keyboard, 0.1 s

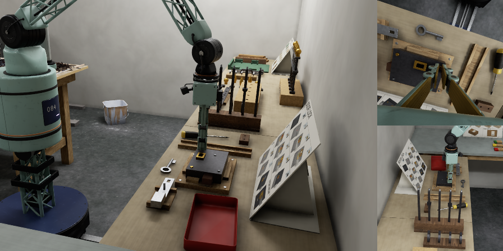R 72 519 1188, 0 100 0, 8 0 100, 9. Base. Camera 1362, 1 35 93, 100 -4 0

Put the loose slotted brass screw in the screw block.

> w1 q4 x9
